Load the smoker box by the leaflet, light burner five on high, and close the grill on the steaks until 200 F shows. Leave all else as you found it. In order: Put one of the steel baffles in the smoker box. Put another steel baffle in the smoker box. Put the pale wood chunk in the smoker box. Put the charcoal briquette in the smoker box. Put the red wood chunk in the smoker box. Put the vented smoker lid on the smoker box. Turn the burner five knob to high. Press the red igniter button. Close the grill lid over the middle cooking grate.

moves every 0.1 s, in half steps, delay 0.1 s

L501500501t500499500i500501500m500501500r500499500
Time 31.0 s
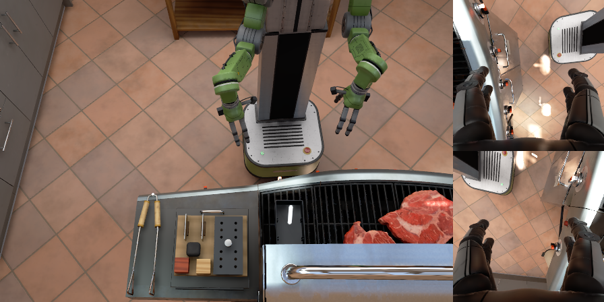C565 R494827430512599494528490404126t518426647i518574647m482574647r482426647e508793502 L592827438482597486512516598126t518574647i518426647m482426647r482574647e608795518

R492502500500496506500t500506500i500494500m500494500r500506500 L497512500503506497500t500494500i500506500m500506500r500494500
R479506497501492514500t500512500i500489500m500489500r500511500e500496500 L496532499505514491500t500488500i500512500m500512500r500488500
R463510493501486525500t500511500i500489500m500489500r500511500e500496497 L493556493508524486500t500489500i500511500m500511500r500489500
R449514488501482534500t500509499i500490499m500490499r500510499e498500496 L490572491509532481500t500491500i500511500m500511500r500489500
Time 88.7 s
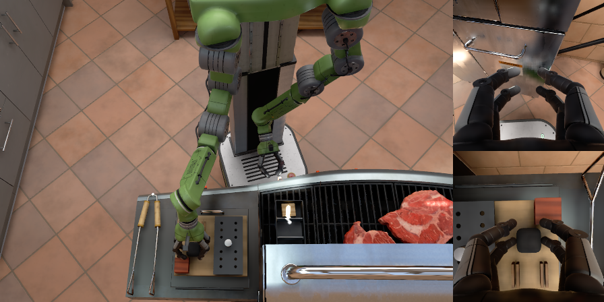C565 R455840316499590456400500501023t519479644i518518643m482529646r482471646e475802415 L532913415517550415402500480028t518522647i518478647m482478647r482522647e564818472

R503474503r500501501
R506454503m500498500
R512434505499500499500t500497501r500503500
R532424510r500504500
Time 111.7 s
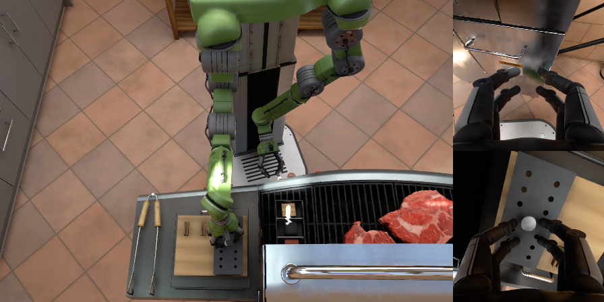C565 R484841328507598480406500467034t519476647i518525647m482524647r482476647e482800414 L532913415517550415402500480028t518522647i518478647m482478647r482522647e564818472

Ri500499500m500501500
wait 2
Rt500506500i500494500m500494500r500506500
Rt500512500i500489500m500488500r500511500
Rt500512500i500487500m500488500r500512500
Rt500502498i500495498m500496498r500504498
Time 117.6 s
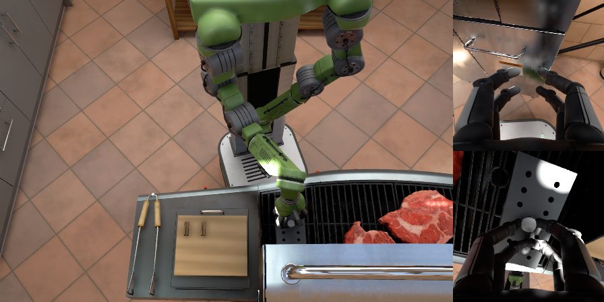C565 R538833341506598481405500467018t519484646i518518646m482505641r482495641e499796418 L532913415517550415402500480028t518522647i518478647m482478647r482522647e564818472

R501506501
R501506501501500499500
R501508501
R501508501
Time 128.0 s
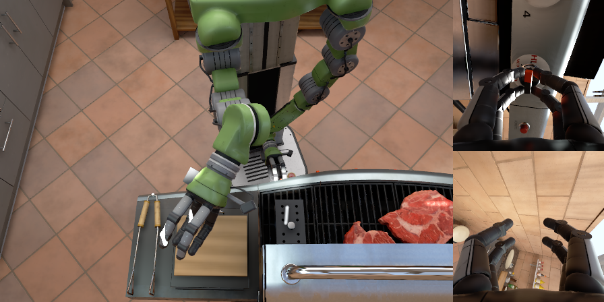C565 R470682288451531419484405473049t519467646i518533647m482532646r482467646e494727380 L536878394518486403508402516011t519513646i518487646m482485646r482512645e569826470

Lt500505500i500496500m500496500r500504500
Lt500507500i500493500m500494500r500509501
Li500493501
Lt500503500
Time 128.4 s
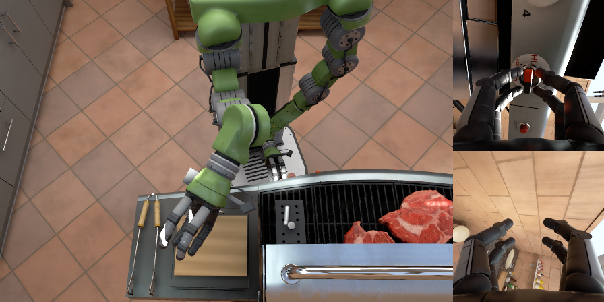C565 R470682288451531419484405473049t519467646i518533647m482532646r482467646e494727380 L535878394518486403508402516024t519520646i518481646m482480646r482519646e569826470

Lr500503501
L498504514m500499500
L494508530i500499500
L480512542500504500500t500501500
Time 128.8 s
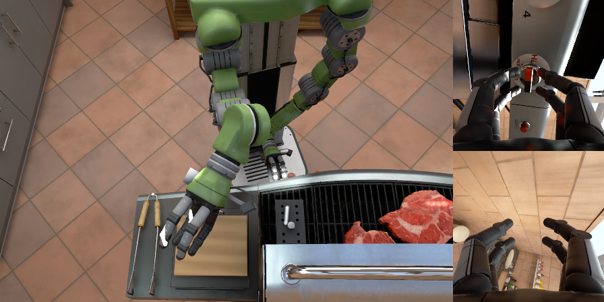C565 R470682288451531419484405473049t519467646i518533647m482532646r482467646e494727380 L535879397518486403507402516027t519521646i518479647m482479646r482521647e568826470

L462514547501508499500
L440514532506518497500
L418508509508528494500
L408506494510534493500
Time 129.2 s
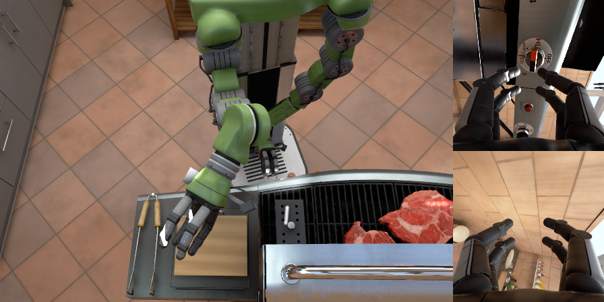C565 R469682288450531419484405473049t519467646i518533647m482532646r482467646e494727380 L523881402506488401507401512028t519522646i518478647m482478646r482521647e564826471

L403506490510536493500
L402506488510536493500
L402506488510538493500
L409504484510538493500
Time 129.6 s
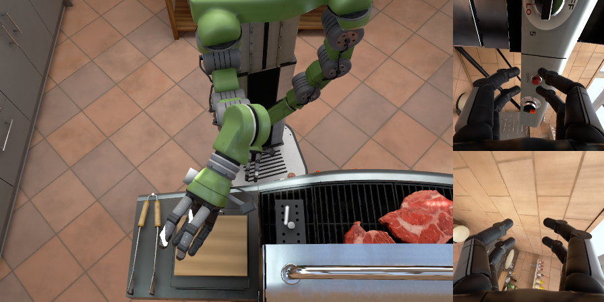C565 R470682288451531419484405473049t519467646i518533647m482532646r482467646e494727380 L503883400481495402503400505028t519522646i518478647m482478646r482521647e561826470

L418502476510536493500
L443494461507524495500
L474488449
L492488452
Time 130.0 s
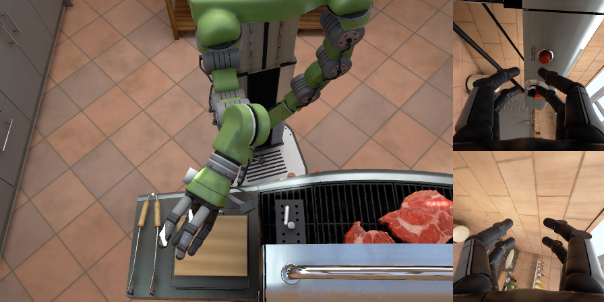C565 R469682288451531419484405473049t519467646i518533647m482532646r482467646e494727380 L490882392466500406500400500028t519522646i518478647m482478646r482521647e560825467

L501490466
L503492476500502500500
L505494480t500500501
L504494484
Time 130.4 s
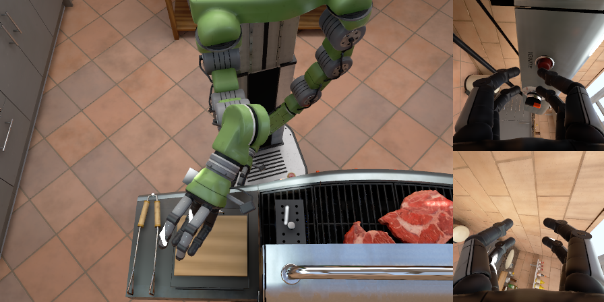C565 R469682288451531419484405473049t519467646i518533647m482532646r482467646e494727380 L490881387464500407500400500027t518520645i518478647m482478646r482521647e561825465

hold
L500502503t501503502
L499506518t501505502
L505514542501498501500
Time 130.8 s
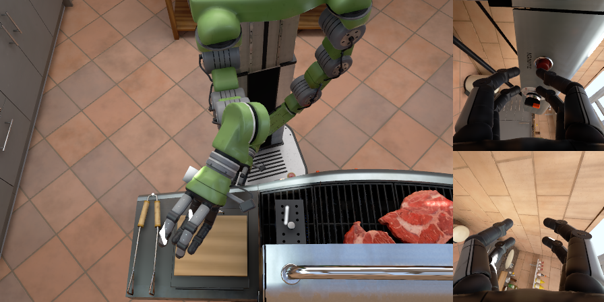C565 R469682288451531419484405473049t519467646i518533647m482532646r482467646e494727380 L490882388465500407500400500027t518520646i518478647m482478646r482521647e561825466

L512520560500496500500t501504501
L525524567500492500500t500501500
L536524561500490500500t500499499e494502516
L536522547500490500500
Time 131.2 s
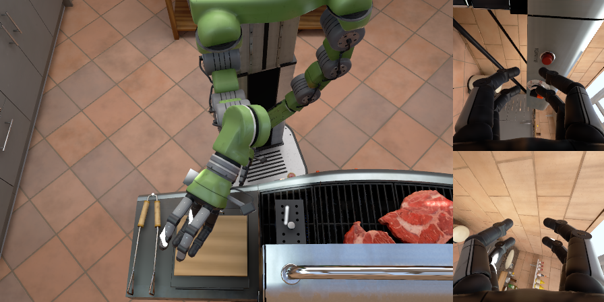C565 R470682288451531419484405473049t519467646i518533647m482532646r482467646e494727380 L495886400469500405500400500030t519523647i518478647m482478646r482521647e561825469

L528516531500492500500
L515510516t500499500
L507504507
hold
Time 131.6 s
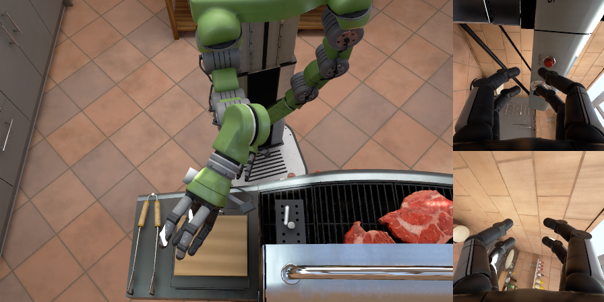C565 R470682287451531419484405473049t519467646i518533647m482532646r482467646e494727380 L499889404472500404500400499028t519522646i518478647m482478646r482521647e560826470

hold
hold
B498499506
B493498518
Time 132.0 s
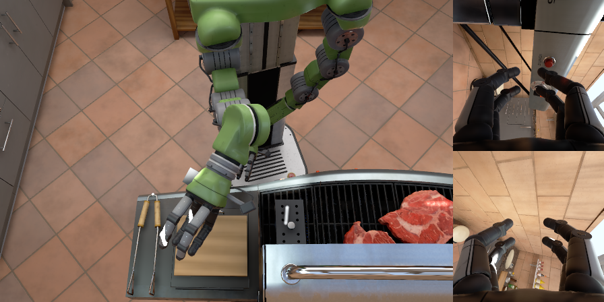C565 R470682287451531419484405473049t519467646i518533647m482532646r482467646e494727380 L499889404473500404500400499028t519522646i518478647m482478646r482521647e560826471

B487496533
B481494547
B477491559
B474490568
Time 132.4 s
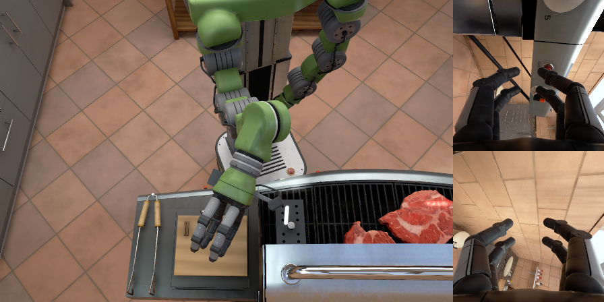C565 R491682288461531413488405472049t519467646i518533647m482532646r482467646e503727383 L504889407485500401500400499028t519522646i518478647m482478646r482521647e556826481

B471489574
B470489577
B471488576
B473489572
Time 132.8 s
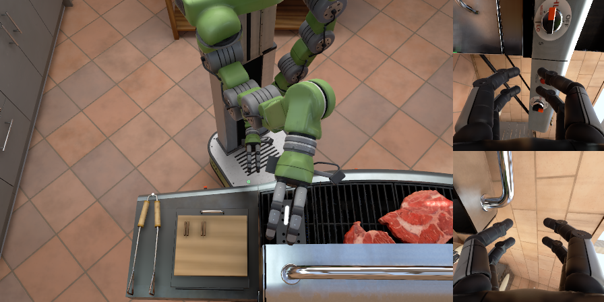C565 R524682295481531407494405470049t519467646i518533647m482532646r482467646e516727390 L513889415507500400500400500028t519522646i518478647m482478646r482521647e548826497

B475491565
B479493555
B484494541
B490496527
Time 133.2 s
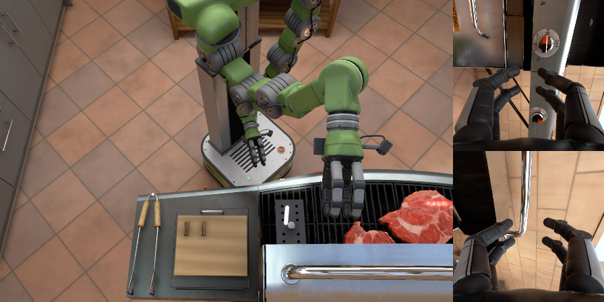C565 R548682305496531405499405469049t519467646i518533647m482532646r482467646e525727398 L517889421523500403501400500028t519522646i518478647m482478646r482521647e539826508

hold
hold
hold
hold
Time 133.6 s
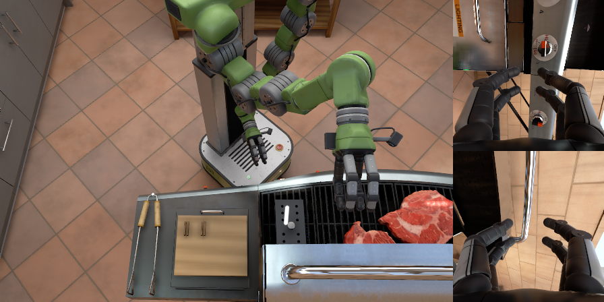C565 R552682306498531405500405469049t519467646i518533647m482532646r482467646e526727398 L518889421525501403501400500028t519522646i518478647m482478646r482521647e538826509

hold
hold
hold
hold
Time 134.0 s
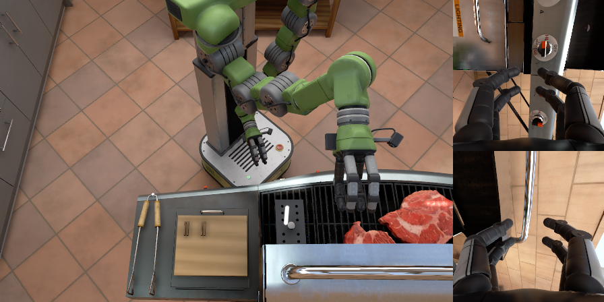C565 R551682306498531405500405469049t519467646i518533647m482532646r482467646e526727399 L518889422524500403501400500028t519522646i518478647m482478646r482521647e538826509

hold
hold
hold
R499508513506500500500
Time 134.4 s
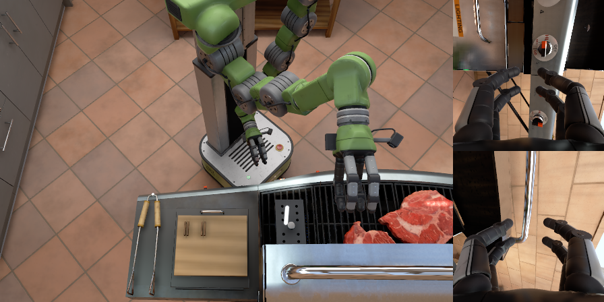C565 R552682306498531405500405469049t519467646i518533647m482532646r482467646e526727399 L518889421524501403501400500028t519522646i518478647m482478646r482521647e538826509

R498522523514500499500
R498538531524500500500
R500550535530500500500
R500558541535500500500
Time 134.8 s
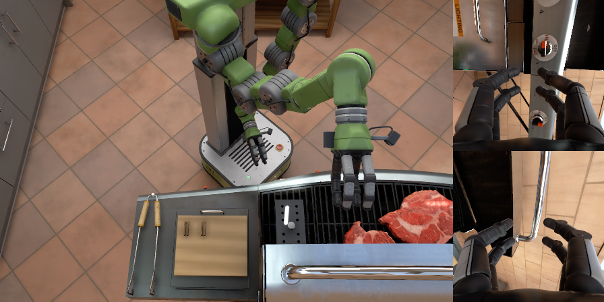C565 R551690311498544410499410456049t519467646i518533647m482532646r482467646e526726400 L518889421524500403501400500028t519522646i518478647m482478646r482521647e538826509

R500562541538500500500
R499558540535500500500
R499552537533500500500
R500540530527500500500
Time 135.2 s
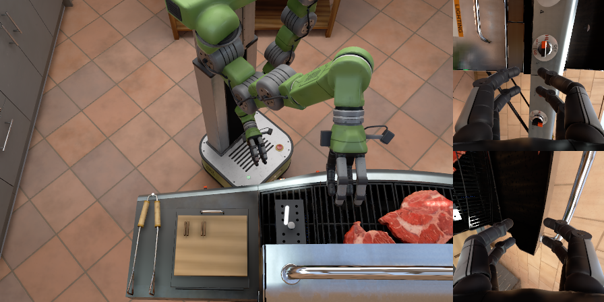C565 R552703319498564423500423436049t519467646i518533647m482532646r482467646e523724403 L518889421524500403501400500028t519522646i518478647m482478646r482521647e538826509

R499526521518500501500e496490502
R499514513e500498497
Re501498496
hold
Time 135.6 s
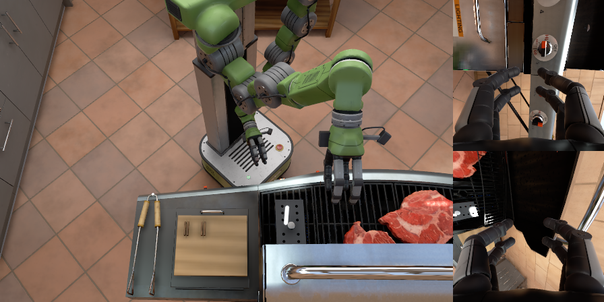C565 R551707321498570429500429430049t519467646i518533647m482532646r482467646e523723403 L518889421524500403501400500028t519522646i518478647m482478646r482521647e538826510

hold
R500488492494500500500
R500478476487500499500
R501466457477500498500
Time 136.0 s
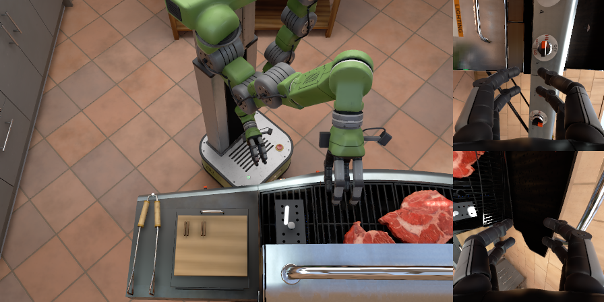C565 R551705319498568426500426432049t519467646i518533647m482532646r482467646e523723402 L518889421524500403501400500028t519522646i518478647m482478646r482521647e538826510

R502458445472500498500
R502454439467500500500
R502452436465500500500
R502452436465500500500
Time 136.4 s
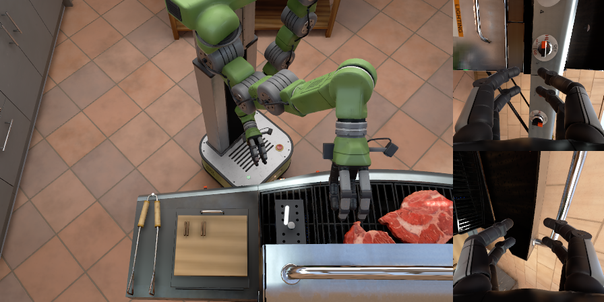C565 R552696305498552414499414448049t519467646i518533647m482532646r482467646e525725397 L518889421525500403501400500028t519522646i518478647m482478646r482521647e538826510

R502452436465498500500
R502464433470498500500
R500480426476500500500
R500500424484500499500
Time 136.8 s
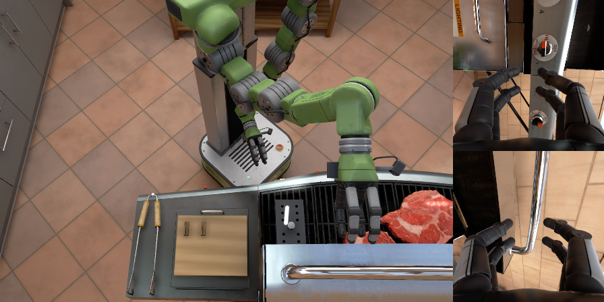C565 R552689290498535406499406465049t519467646i518533647m482532646r482467646e524725391 L518889421524500403501400500028t519522646i518478647m482478646r482521647e538826510

R500516424
R499520434
R499516448
R501512463
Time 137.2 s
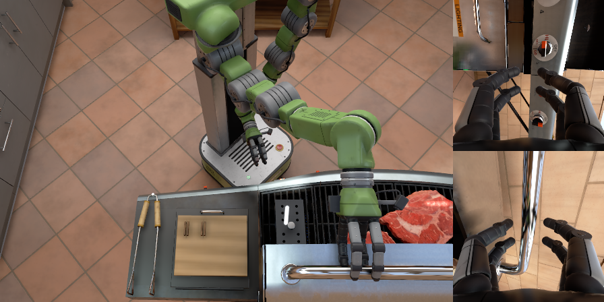C565 R552693275498532405499405468049t519467646i518533647m482532646r482467646e522721387 L518889421525500403501400500028t519522646i518478647m482478646r482521647e538826510

R502506474
R500502489
hold
R500500503
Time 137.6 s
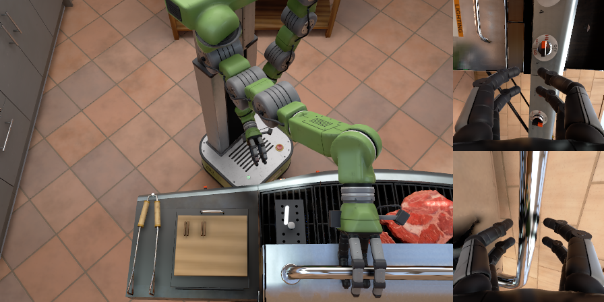C565 R552694271498531405499405469049t519467646i518533647m482532646r482467646e521719385 L518889421524500403501400500028t519522646i518478647m482478646r482521647e538826510

hold
hold
Rt500502500i500497500m500498500r500502500
Rt500508500i500492500m500492500r500508500
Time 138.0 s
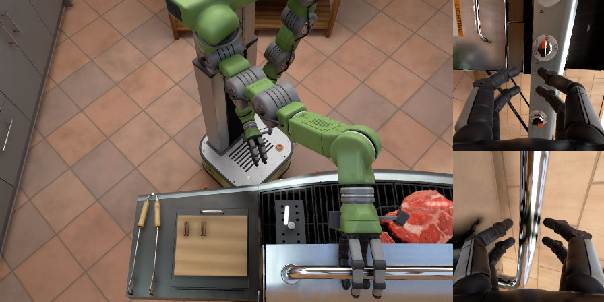C565 R552694271499531405499405469049t519468646i518532647m482532646r482467646e521719385 L518889421524500403501400500028t519522646i518478647m482478646r482521647e538826510

Rt500512500i500488500m500489500r500512500
Rt500512500i500488500m500489500r500512500
Rt500512500i500488500m500489500r500512500
Rt500504500i500493500r500508500
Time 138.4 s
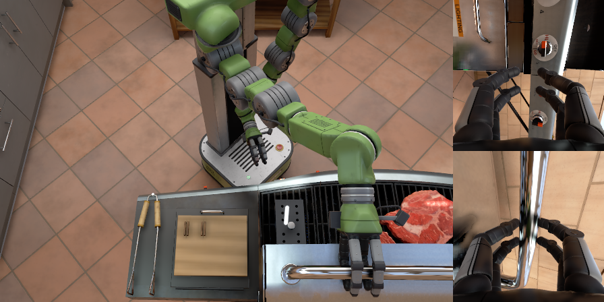C565 R552694271499531405499405469020t519483646i518519647m482520646r482481647e521719385 L518889421524500403501400500028t519522646i518478647m482478646r482521647e538826510

Rt500507497i500489496m500490497r500511496
Rt500502500i500498500m500499500r500502500
Rt499500500i500499500m500499500r500501500
Rt500509496i500486494m500486494r500514494
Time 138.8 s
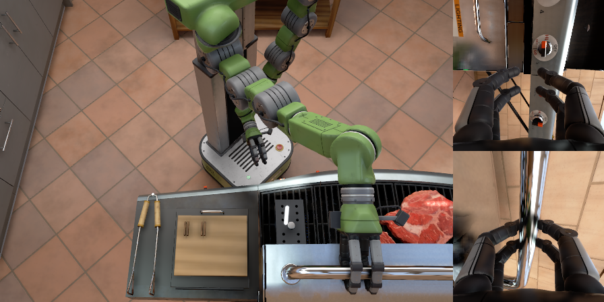C565 R552694271499531405499405469010t518487646i518513646m482514646r482487646e521719385 L518889421524500403501400500028t519522646i518478647m482478646r482521647e538826510

Rt500500501i500500501m500500501r500500501
Rt500501500i500497500m500498500r500502500
Rt500509496i500487494m500487494r500514494
Rt500501500i500499500m500499500r500501500
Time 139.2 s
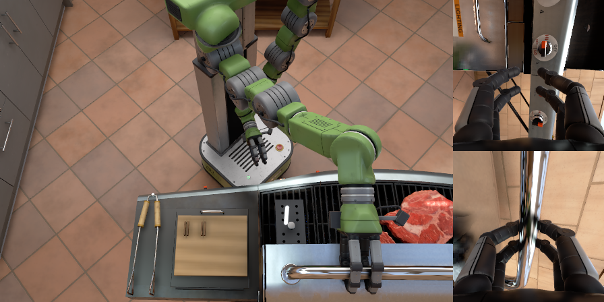C565 R552694271499531405499405469000t518492644i518505644m482507644r482494644e521719385 L518889421524500403501400500028t519522646i518478647m482478646r482521647e538826510

R500498508t500505499i500493497m500492497r500508497
R500498524t500496503i500508503m500505503r500493503
R499500545503500500500t500496502
R500502571
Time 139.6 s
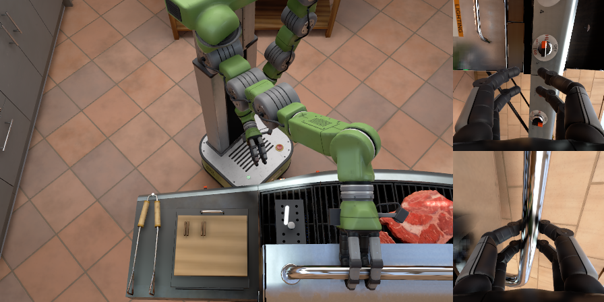C565 R552695274499532405499405468009t518489646i518514647m482512647r482490646e522723386 L518889421524501403501400500028t519522646i518478647m482478646r482521647e538826510

R502500595504500501500m500501500
R502504619506500500500i500494498m500497499
R502510627507500501500i500492497m500495498
R502520627507500501500i500491497
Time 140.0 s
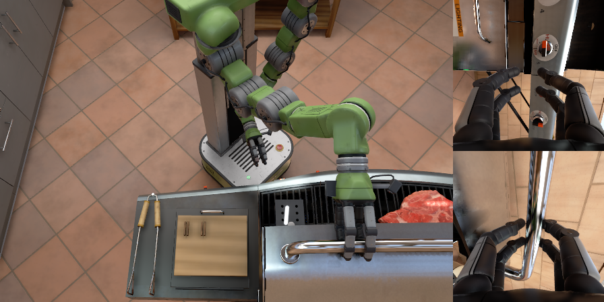C565 R552697294499535406500406465013t518488647i518516648m482515648r482488647e525734393 L518889421524501403501400500028t519522646i518478647m482478646r482521647e538826510

R502530619508500500500i500492497m500495498
R500542609511502500500i500494498m500497499r500501500
R500550600513502501500i500497499m500500501
R500558598510502501500i500502501m500501501
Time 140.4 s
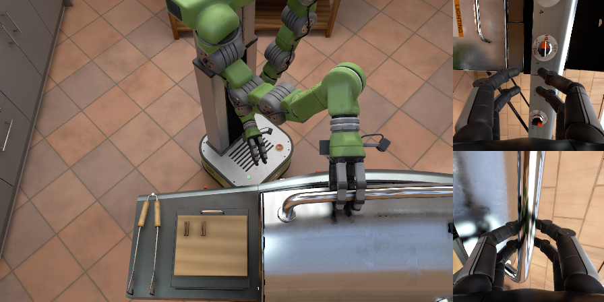C565 R553705317500540409500409460006t518488647i518509645m482511646r482488647e527746403 L518889422524500403501400500028t519522646i518478647m482478646r482521647e538826510

R500562598510502501500e510560548
R497560595511502500500t500501500m500501500 Le497496497
R498564591511502500500r500507498
R498568588511502500500r500508498
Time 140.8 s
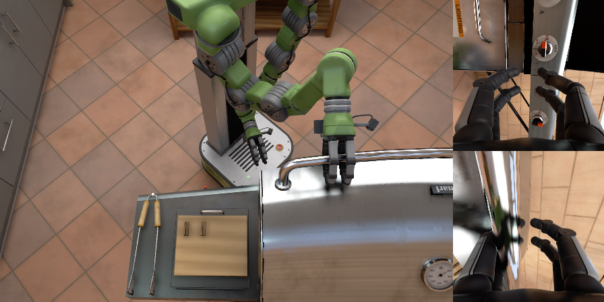C565 R553719337500545410499410455008t518488647i518511646m482512647r482483648e528761414 L518889422524500403501400500028t519522646i518478647m482478646r482521647e538825509

R496572586513500501500r500509498
R495574582513500501500i500501500r500509498
R495576579513502501500r500510498
R496578575513502501500r500510498
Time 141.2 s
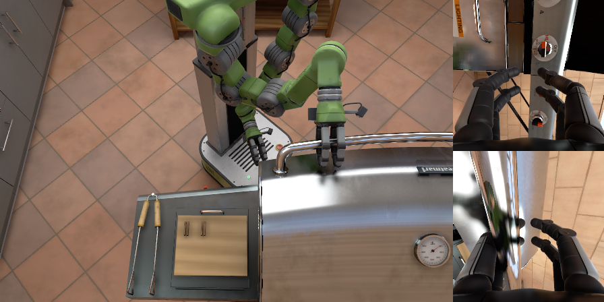C565 R554736354500549413500413451009t518487647i518512646m482512647r482485647e525774427 L518889422524500403501400500028t519522646i518478647m482478646r482521647e538825509

R496580572514502499500r500510498
R497586568514500499500r500510498
R495588564514500499500t500502499r500511497e466548540
R497590560514502499500
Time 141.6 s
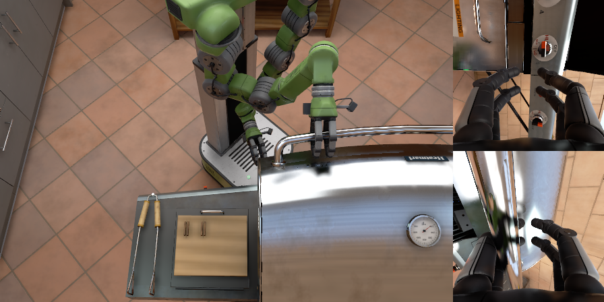C565 R554755368500553415500415447009t518487647i518512646m482512647r482486647e517788437 L518889421524500403501400500028t519522646i518478647m482478646r482521647e538826509

R496590554514502499500r500511497
R496594551516502501500t500503500r500511498
R495594547517502499500t500502499i500499499m500498499r500507498
R496596543517502499500t500505498i500494498m500493497r500508497
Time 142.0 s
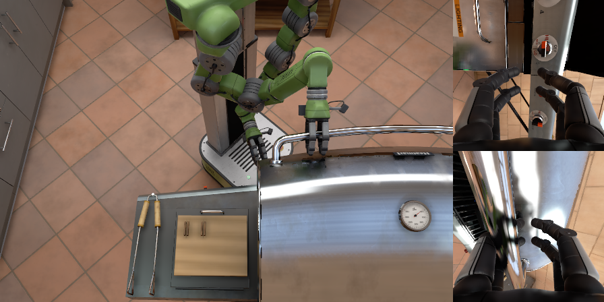C565 R554777379499556417500417444009t518487647i518512646m482512647r482486647e506799445 L518889421524501403501400500028t519522646i518478647m482478646r482521647e538826510

R497598538515502498500t500508497i500490496m500489495r500512495
R496598534515502498500t500509497i500489496m500489496r500514495
R497598530515502498500t500511496i500490496m500490496r500516494
R497596527517502499500t500509497i500494498r500513495
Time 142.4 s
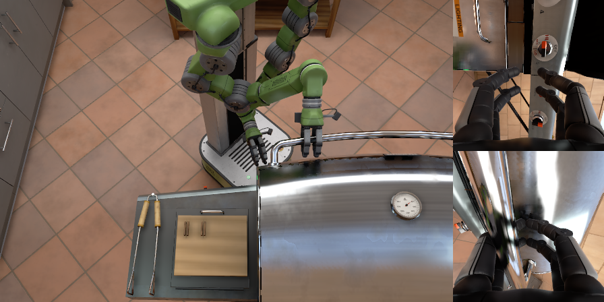C565 R554800385499560420500420440000t518489645i518502642m482502643r482489645e493807449 L518889421524501403501400500028t519522646i518478647m482478646r482521647e538826510

R498598523517502499500t500507497i500498499m500497498r500510496
R496596519517502496500t500505498i500501500m500499500r500508497
R498592514517500496500t500504499i500502501m500501501r500506498
R498580511515500498500i500502501m500501501
